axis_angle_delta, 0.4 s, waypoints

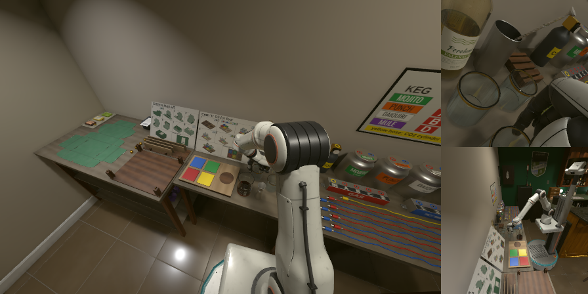R 633 84 80, 0 0 -100, 41 -91 0, 44, tips 22 21 176, 22 111 178, 9 62 99, -14 57 89, -30 57 80. Base. Camera 22 177 816, 70 17 -69, 24 -97 0

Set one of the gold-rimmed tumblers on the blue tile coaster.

position: 0.1 1.7 5.3; rotation: -0.02 -0.03 1.00 1.5; gripper: 3.0; thumb: 0.1 2.7 -0.4; index: 0.2 -2.7 -0.4; middle: 0.0 0.0 -0.6; ring: 0.0 0.1 -0.6; little: 0.0 0.1 -0.4
base: 0.0 0.0 0.0
